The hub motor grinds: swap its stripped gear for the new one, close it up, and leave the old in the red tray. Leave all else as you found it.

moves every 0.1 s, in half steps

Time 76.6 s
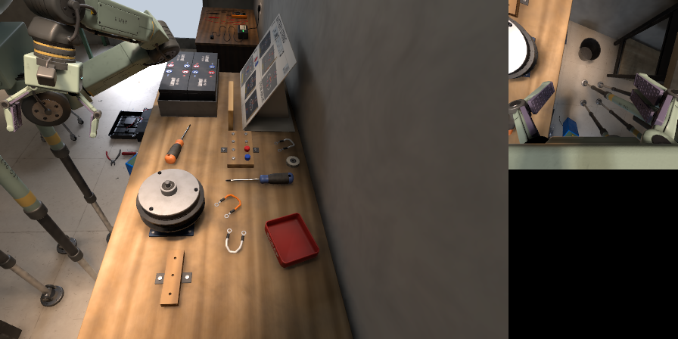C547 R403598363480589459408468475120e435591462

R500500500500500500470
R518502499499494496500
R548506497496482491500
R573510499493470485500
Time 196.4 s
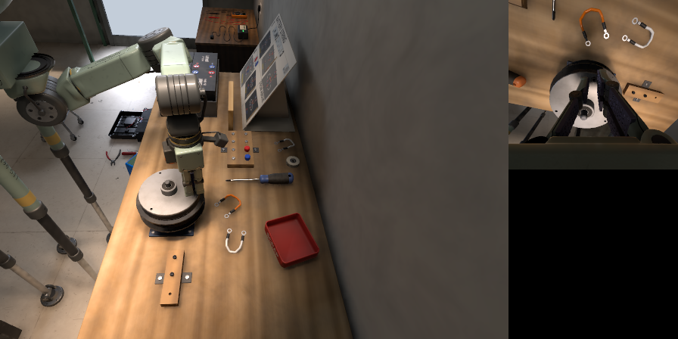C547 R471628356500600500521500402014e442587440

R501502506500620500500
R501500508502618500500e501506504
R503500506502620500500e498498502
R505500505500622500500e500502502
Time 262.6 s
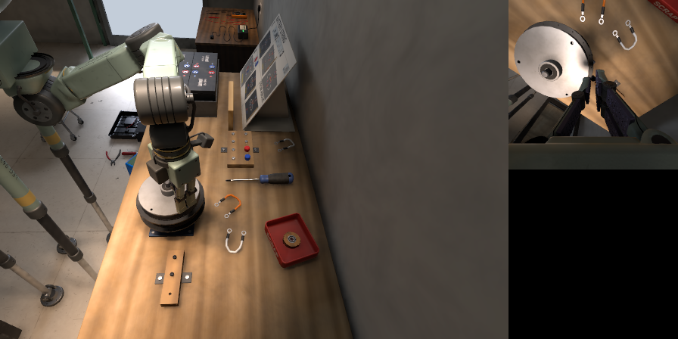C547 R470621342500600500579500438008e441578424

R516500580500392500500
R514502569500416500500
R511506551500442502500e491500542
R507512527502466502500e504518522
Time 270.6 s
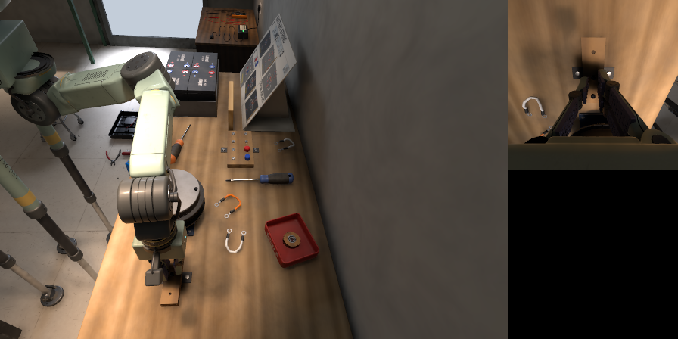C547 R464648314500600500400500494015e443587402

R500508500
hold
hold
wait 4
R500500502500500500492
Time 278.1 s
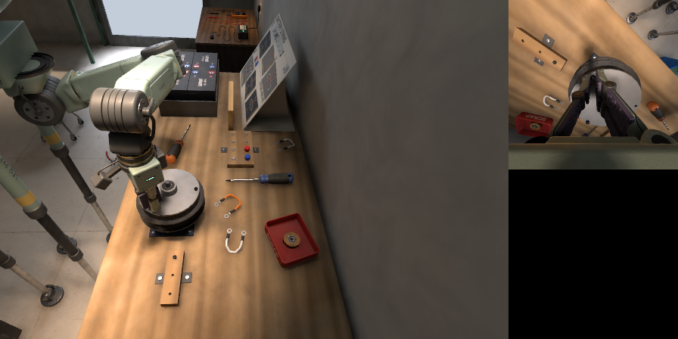C547 R451628342500600501446499584008e445590430

R502502489498624500500e503504491
R500502490498620500500e499496496
R498502490498620500500e503504491
R496502491500624500500e501500494
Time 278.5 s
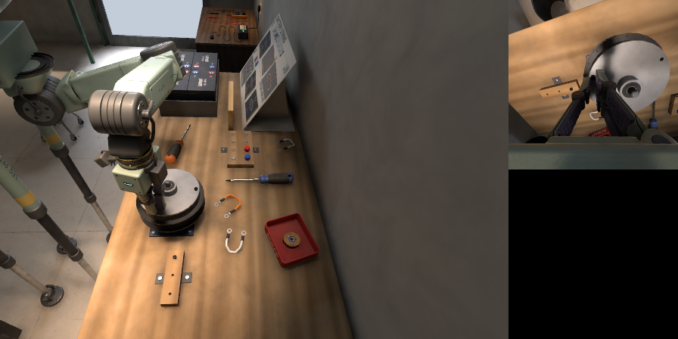C547 R451628341500600500532500595008e445590428

R494502491500622500500e501500494
R493502493500622500500e505512493
R493502493500624502500
R493502495500614502500
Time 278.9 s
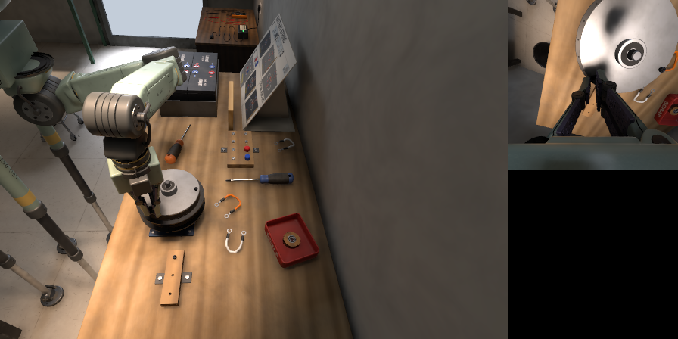C547 R450628339500600501594499534008e446592426

R496502499498570502500
R498502498498528500500
hold
hold
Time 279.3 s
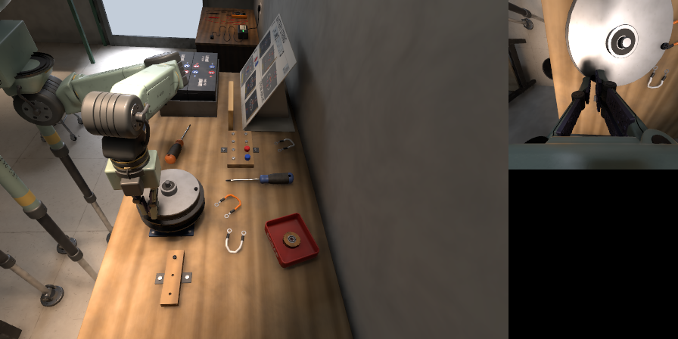C547 R450628339500600500599500513008e447595425

R500502500500498500507
hold
hold
hold
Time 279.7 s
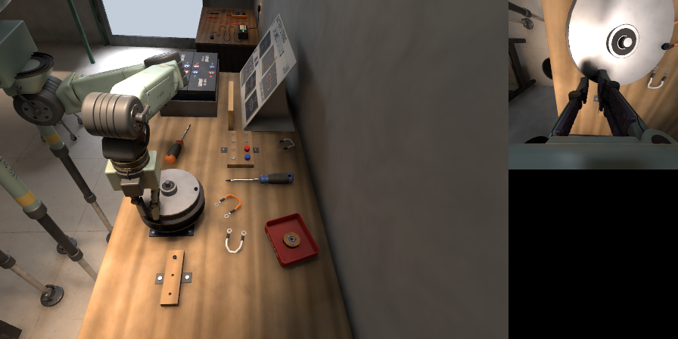C547 R450629339500600500599500514015e447595425

R500498500
R500488500500498500500
R502476498500490500500
R514466485500452500500
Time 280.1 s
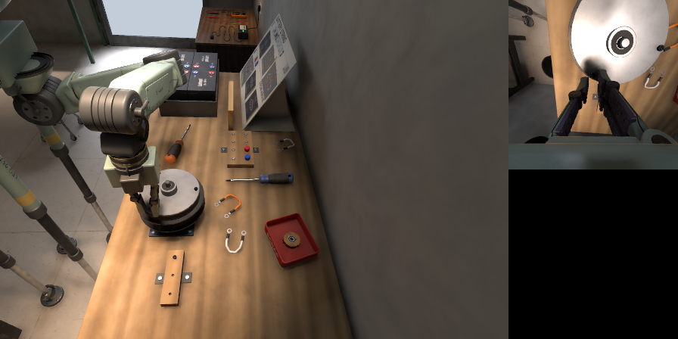C547 R450625339500600500598500521015e447593425

R526462473500410500500
R534474465500392500500
R538490461500390500500
R536504463500388500500
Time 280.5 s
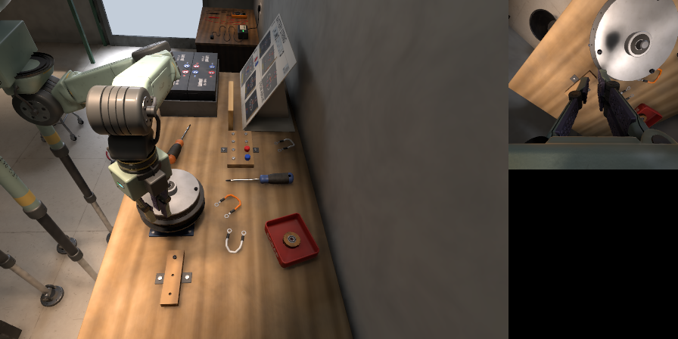C547 R458621331499600501554500584015e444585418

R532510466500388498500
R530518472500388498500
R524528475498386498500
R515538483498388498500
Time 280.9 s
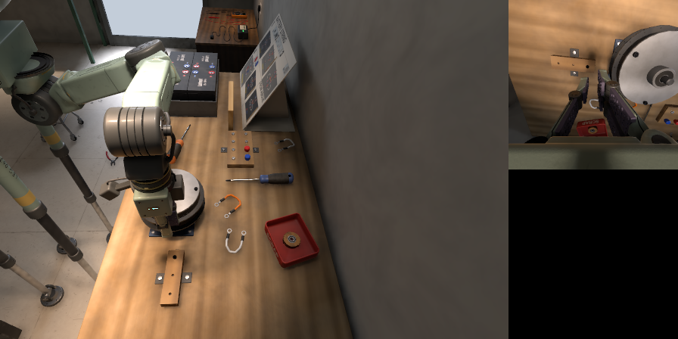C547 R463626325500600500473500596015e443583412

R510546490500386498500
R505548495500388500500
R502552498498386500500e503508508
R500558498500388498500e508522509
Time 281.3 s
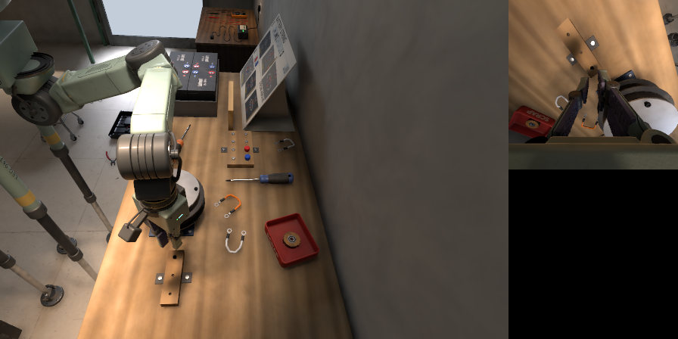C547 R464637324500600500410500544015e443584412

R498562498500394500500
R498554498500422500500
R498540500500452500500
R498528500500478500500
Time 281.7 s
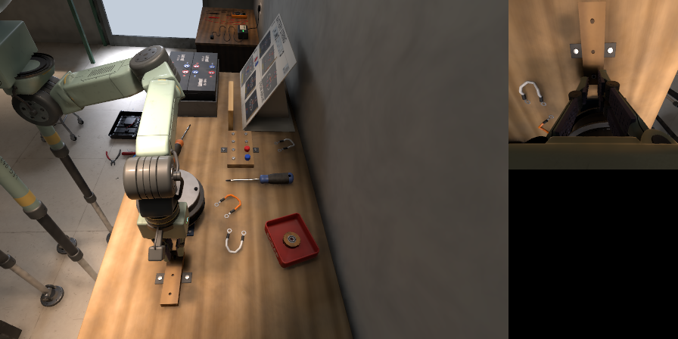C547 R464647324500600500400500495015e445587412

R500518500500494500500
R500508500
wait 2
R500500500
hold
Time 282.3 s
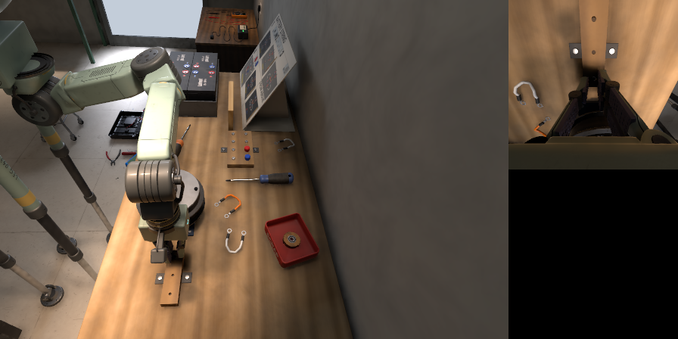C547 R464649324500600500400500495015e445588412

hold
hold
R500500500500500500492
hold
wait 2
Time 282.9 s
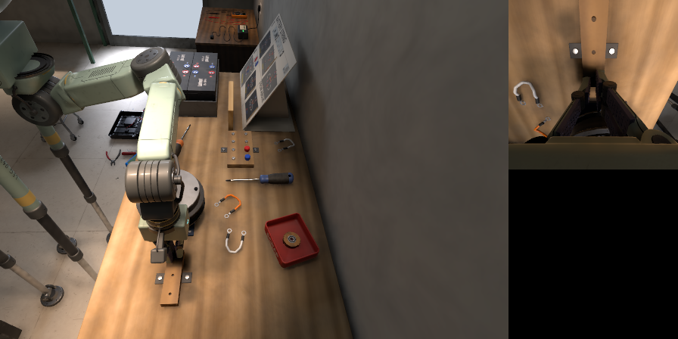C547 R464649324500600500400500495008e445588412

hold
R500500500500500500497
hold
hold
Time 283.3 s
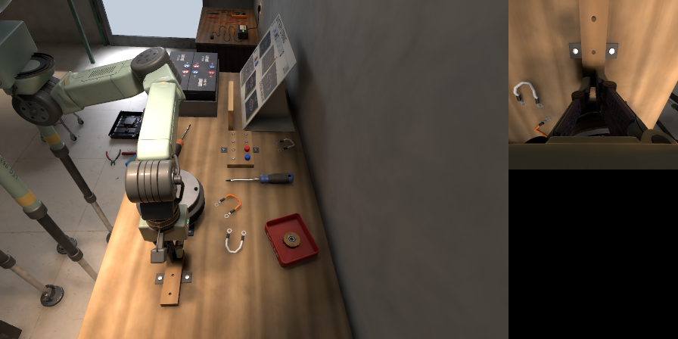C547 R464649324500600500400500495008e445588412

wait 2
R500492500
R500478500500494500500
R496444503500466500500e496488503
R493410505500436500500e491474504
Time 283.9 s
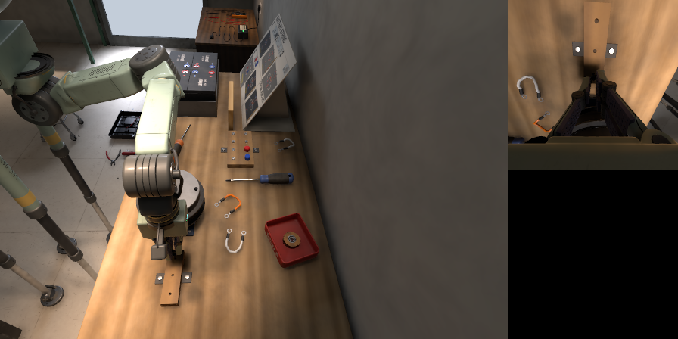C547 R463643324500600500401500485008e444586412

R492400512500412500500e483458507
R487402521500398500500e484462511
R482420534500396500500e490478526
R480436546500394500500e491478540
